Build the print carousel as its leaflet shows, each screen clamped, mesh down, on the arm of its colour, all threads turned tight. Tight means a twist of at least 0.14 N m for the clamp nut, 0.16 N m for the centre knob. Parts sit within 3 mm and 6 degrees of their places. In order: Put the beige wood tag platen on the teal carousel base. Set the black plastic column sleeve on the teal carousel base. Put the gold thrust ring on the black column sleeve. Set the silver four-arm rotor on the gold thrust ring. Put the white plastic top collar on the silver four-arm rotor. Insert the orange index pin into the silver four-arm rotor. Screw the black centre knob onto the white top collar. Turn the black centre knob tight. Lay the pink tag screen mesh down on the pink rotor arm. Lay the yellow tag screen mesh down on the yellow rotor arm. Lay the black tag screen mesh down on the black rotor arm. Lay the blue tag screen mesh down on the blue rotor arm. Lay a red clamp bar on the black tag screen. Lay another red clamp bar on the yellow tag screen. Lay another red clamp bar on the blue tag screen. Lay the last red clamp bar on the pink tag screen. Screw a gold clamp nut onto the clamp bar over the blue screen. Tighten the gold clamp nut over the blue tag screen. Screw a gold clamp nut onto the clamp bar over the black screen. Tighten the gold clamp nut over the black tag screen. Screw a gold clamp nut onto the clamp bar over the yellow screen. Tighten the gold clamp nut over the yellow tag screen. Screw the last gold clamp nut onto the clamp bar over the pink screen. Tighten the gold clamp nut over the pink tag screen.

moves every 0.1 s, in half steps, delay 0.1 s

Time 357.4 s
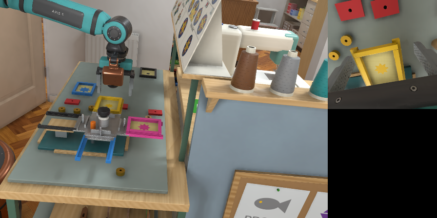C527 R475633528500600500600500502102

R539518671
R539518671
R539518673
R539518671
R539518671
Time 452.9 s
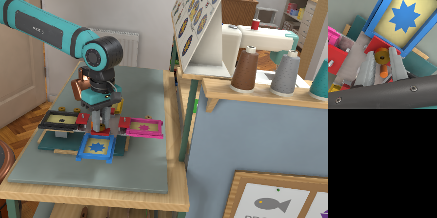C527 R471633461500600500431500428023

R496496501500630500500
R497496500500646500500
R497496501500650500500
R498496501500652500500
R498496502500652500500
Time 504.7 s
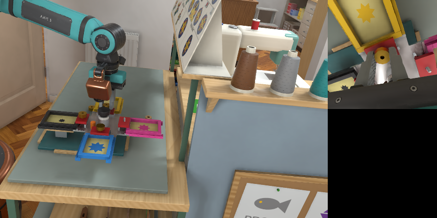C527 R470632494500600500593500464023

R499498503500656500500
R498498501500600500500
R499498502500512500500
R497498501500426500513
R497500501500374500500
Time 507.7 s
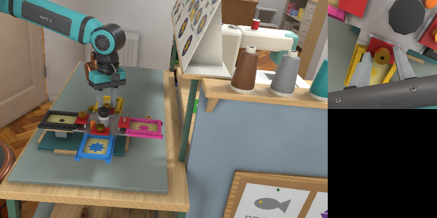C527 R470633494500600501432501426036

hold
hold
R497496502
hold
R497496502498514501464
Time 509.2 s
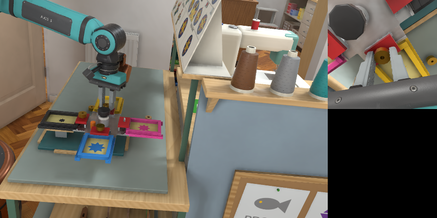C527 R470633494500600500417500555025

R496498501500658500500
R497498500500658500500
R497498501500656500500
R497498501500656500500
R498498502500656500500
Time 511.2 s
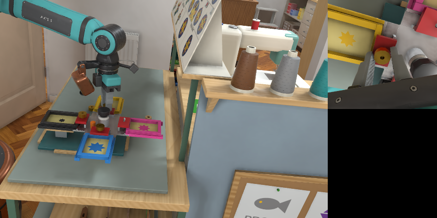C527 R470633493500600500559500420037

R497496500500350500500
R499496501500346500500
R498496501499344498500
R499498503499344498500
R496498503500342498500
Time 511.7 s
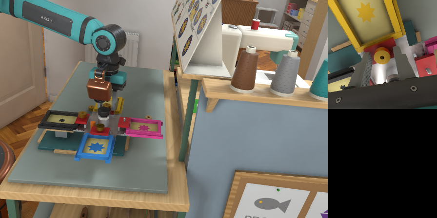C527 R470633493500600500600500505037

R498496502500342500500
R498496501500344500500
R497496501500344500500
R496498502500344500500
R497498503500344500500
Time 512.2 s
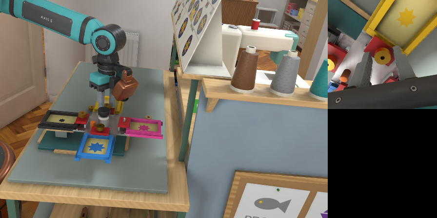C527 R470633493500600500547500588037

R498496501500344500500
R498496501502344499500
R498496500502344500500
R498496502500342500500
R497498501500342500500
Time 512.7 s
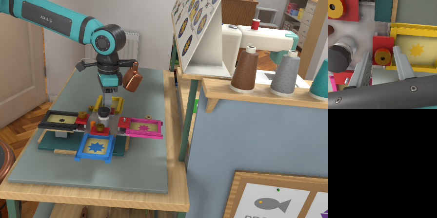C527 R470633493500600500450500587037

R498498503500342500500
R499498501500344500500
R498496501500344500500
R498496501500344500500
R499496502500344500500
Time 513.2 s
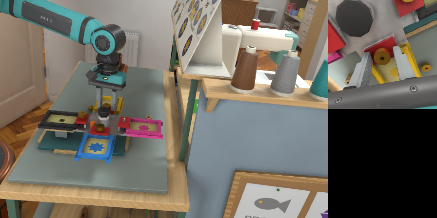C527 R470633493500600500400500502037

R498496502500344500500
R498498502500344500500
R497498501500364500500
R497498501500406500500
hold
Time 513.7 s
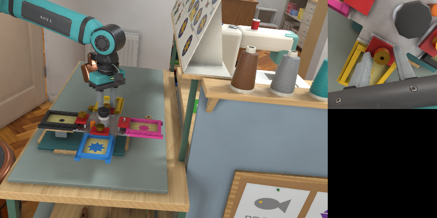C527 R470633493501600500439501421037

hold
hold
hold
hold
R497496502500546500463
R497496502500590500500
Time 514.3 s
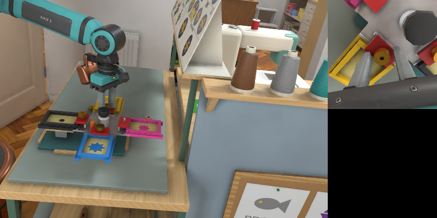C527 R470633493500600500446500416037

R497496502500632500500
R499496501500648500500
R499496502500654500500
R497496501500656500500
R498496501500656500500
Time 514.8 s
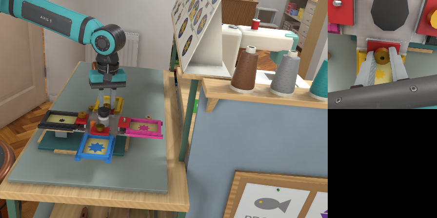C527 R470633494500600500401500483023

R498496502500656500500
R498496500500656500500
R496496501500656500500
R497496502500658500500
R497496503500658500500
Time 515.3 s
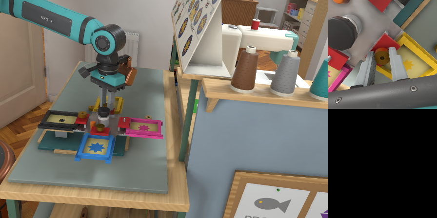C527 R470633493500600500434500575023

R496496502500658500500
R497496501500656500500
R498496502500656500500
R498496502500656500500
R498496502500656500500
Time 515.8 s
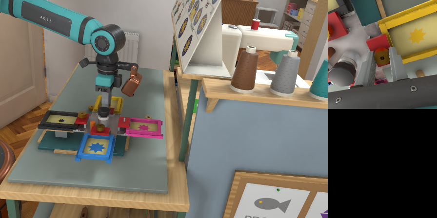C527 R470633493500600500530500595023

R499496503500656500500
R497496502500656500500
R497496503500658500500
R498496503500658500500
R497496503500658500500
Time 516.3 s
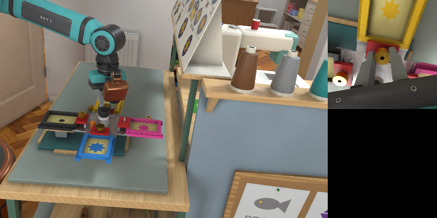C527 R470633493501600500597499524023

R498494502500656500500
R498494502500656500500
R499494502500656500500
R499494503500656500500
R498494501500600500500
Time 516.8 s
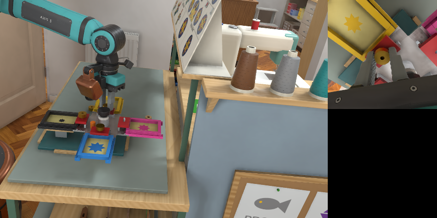C527 R470633493500600500571500430023

R499494502500512500500
R497494501500428500513
R497494501500376500500
R496496502500354500500
R499498501500346500500
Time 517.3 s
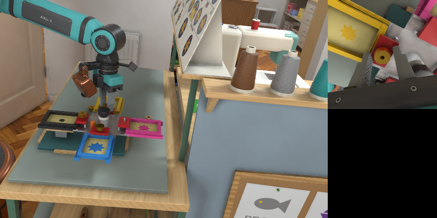C527 R470633494500600500577500436036

R498498501500344500500
R498498501499342498500
R498498502500342498500
R498498502500344498500
R498496502500344500500
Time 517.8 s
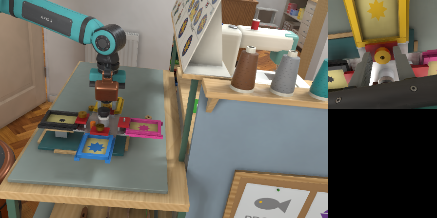C527 R470633494500600500595500532036

R497496501500344500500
R497496500500344500500
R497498503500344500500
R497498502500344500500
R498498501500344500500
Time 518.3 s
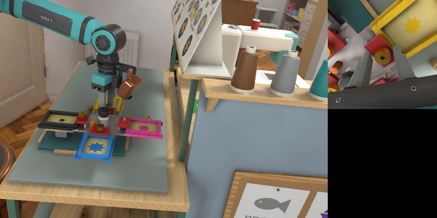C527 R470633494500600500523500597036

R498496500500342498500
R498496500502342498500
R498496501500342500500
R497496501500344500500
R499498502500344500500
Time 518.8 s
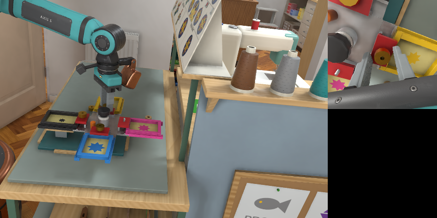C527 R470633493500600500429500570036

R498498501500344500500
R498498501500344500500
R499496502500344500500
R498496502500344500500
R498496502500344500500
